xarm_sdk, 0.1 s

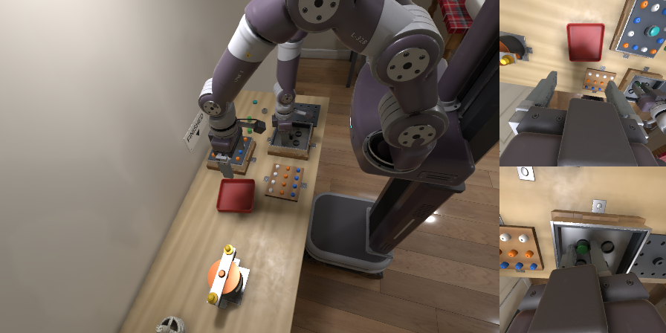R 367 -41 52, 1 0 -100, 25 -97 0, 30. L 456 238 245, 0 0 -100, 0 -100 0, 94. Base. Camera 226 624 800, 26 -54 -80, -95 -27 -12
right.set_servo_cartesian([366.6, -40.7, 51.9, -179.9, -0.5, 14.5])
right.set_gripper_position(267)
left.set_servo_cartesian([456.3, 238.1, 244.7, 179.9, 0.1, 0.0])
left.set_gripper_position(850)
base.move(0.0, 0.0, 0.0)

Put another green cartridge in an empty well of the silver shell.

right.set_servo_cartesian([367.7, -41.1, 66.1, -179.9, -0.5, 14.5])
left.set_servo_cartesian([456.7, 238.0, 244.2, 180.0, 0.2, 0.0])
base.move(-0.2, 0.1, 0.0)
